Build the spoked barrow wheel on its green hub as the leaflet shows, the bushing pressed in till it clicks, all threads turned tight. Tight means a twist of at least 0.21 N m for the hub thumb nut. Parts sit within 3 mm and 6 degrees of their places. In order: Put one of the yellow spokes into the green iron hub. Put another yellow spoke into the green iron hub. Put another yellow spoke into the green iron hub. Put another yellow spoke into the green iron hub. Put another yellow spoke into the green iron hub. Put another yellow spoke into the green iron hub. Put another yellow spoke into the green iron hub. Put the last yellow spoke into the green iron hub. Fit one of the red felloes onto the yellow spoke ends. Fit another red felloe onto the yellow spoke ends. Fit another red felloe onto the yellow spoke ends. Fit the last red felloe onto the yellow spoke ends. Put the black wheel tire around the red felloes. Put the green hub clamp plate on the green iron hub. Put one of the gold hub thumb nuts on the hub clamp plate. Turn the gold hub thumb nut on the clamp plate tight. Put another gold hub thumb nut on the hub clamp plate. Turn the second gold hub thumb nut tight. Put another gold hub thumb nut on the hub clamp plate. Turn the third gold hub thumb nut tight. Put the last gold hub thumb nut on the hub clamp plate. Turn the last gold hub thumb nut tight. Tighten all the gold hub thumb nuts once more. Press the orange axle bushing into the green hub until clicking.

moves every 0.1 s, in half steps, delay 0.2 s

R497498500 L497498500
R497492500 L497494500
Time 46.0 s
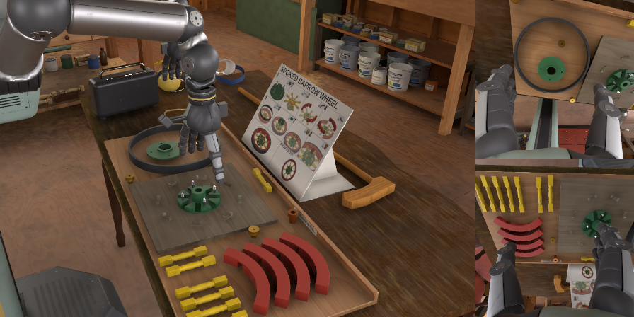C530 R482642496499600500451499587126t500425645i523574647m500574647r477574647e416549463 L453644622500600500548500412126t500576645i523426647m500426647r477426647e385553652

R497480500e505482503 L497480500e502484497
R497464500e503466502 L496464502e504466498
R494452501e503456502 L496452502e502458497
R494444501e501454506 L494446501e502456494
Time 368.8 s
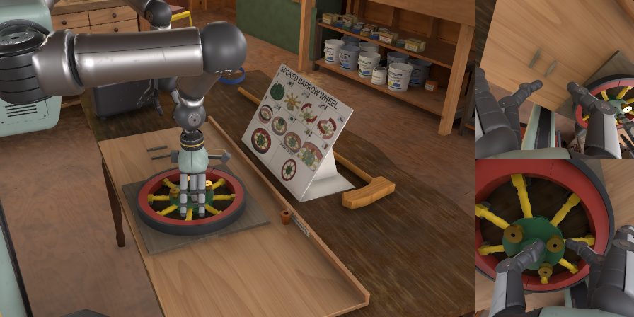C530 R471688530500600500497500400035t500473645i523598633m500526647r477600632e491571475 L443666613500600499581499441040t500529645i523397629m500472646r477397629e389558649

Rt500504500m500495500
hold
Rt500504500m500495500
Rt500504500m500495500
R498498499500502500500t500504501m500498500
Rt500500501m500498499
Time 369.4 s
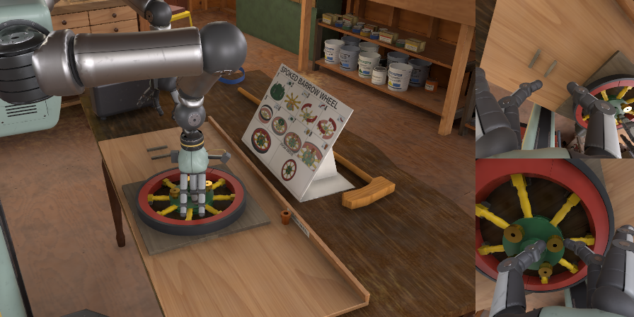C530 R471688530500600500497500400026t500477645i523598633m500521647r477599632e491571475 L444666613500600499581499441040t500529645i523397629m500472646r477397629e389558649

Rt500509497i500503497m500484494r500502498
Rt500518492i500500499m500469485r500499501
Rt500525487i500497502m500461478r500496503
R498498499500502500500t500524488i500496503m500462479r500494505
R498498499500506500500t500525488i500496503m500462479r500494505
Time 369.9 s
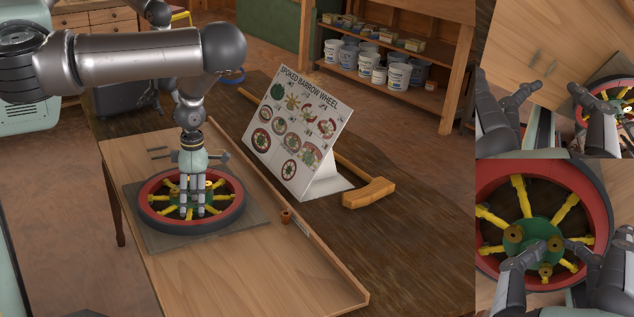C530 R471689530500600500496500400022t500479645i523596635m500519646r477598633e491571475 L444666613500600499581499441040t500529645i523397629m500472646r477397629e389558649

R498498499501508498500t500522491i500498501m500465482r500493505
R498498499501514498500t500516494i500498501m500472488
R498498499500518500500t500510497i500499501m500481493r500496502
R498498499500518500500
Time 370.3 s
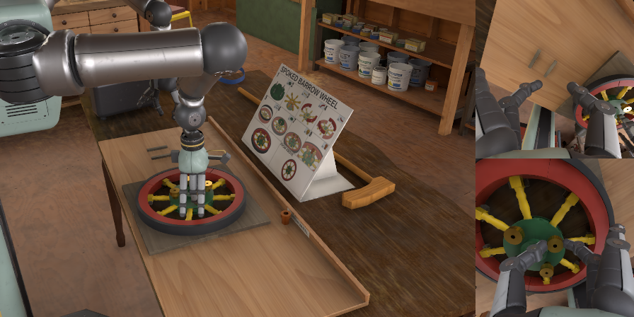C530 R471689530500600500491500400021t500480644i523588641m500519646r477590640e491571475 L444666613500600499581499441040t500529645i523397629m500472646r477397629e389558649

R498498499501518498500t500511496i500503498
R498498499503520500500t500513495m500478491r500504497
R498498499502520501500t500515494i500503498m500475489
R498498499500520500500t500518493m500471487
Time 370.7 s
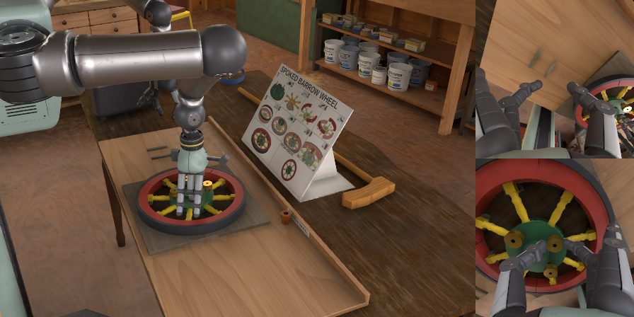C530 R470689530500600499478500403021t500480644i523586642m500519646r477583644e491573475 L444666613500600499581499441040t500529645i523397629m500472646r477397629e389558649

R498498499501520498500t500520491m500468484
R500498500501520498500t500523490m500466482
R500498500500518500500t500524488m500463479
R498498499500514500500
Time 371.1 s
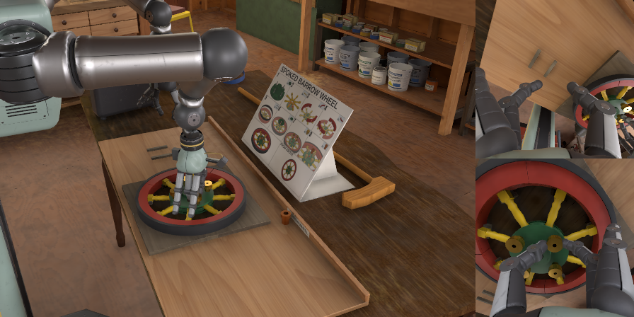C530 R470689530500600500463500407020t500480644i523586642m500518646r477583644e492574474 L444666613500600499581499441040t500529645i523397629m500472646r477397629e389558649

R498498499503510500500
R498498499503508500500
R498496499500508500500
R498498499500498500500
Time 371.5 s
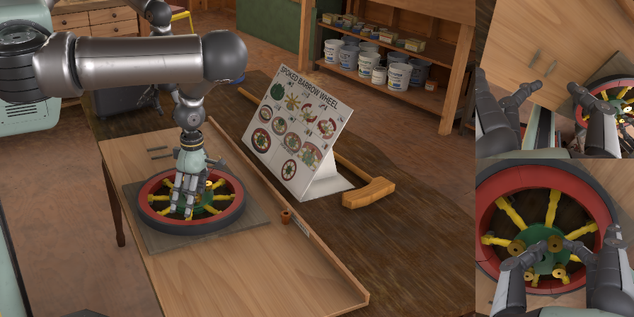C530 R471689530500600500455500411019t500481644i523586642m500518646r477583644e492574473 L444666613500600499581499441040t500529645i523397629m500472646r477397629e389558649

hold
hold
hold
hold
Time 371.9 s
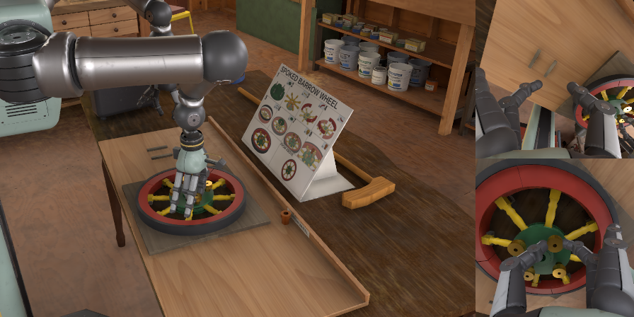C530 R471689530500600500456500410019t500481644i523587642m500518646r477583644e492574474 L444666613500600499581499441040t500529645i523397629m500472646r477397629e389558649

Rt500517493i500502499m500473487r500504498
R500496497t500505498i500501500m500491497r500501499
R500494497t500499500m500500501r500499500
R498490499m500501500r500499501
R498486499t500499500r500497502
R498482496m500500499
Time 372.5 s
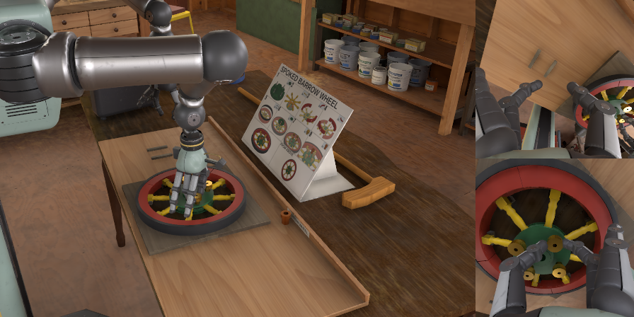C530 R471688530500600500456500410023t500479644i523587642m500520647r477583643e492574473 L444666613500600499581499441040t500529645i523397629m500472646r477397629e389558649

R498474496t500496500i500504497m500503499r500504498
R496470499t500493500i500507495m500507500r500510494
R480480508i500512491r500511493
R460494515t500495501i500511492r500513490
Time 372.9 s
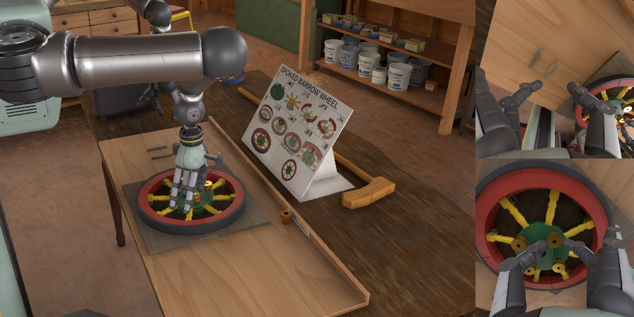C530 R470684530500600500456500410026t500478644i523586642m500521646r477584644e492571472 L443666613500600499581499441040t500529645i523397629m500472646r477397629e389558649

R442508523t500497501r500508494
R434518527i500511491
R448524522m500501500r500504497
R466526513t500499500i500507494r500504497
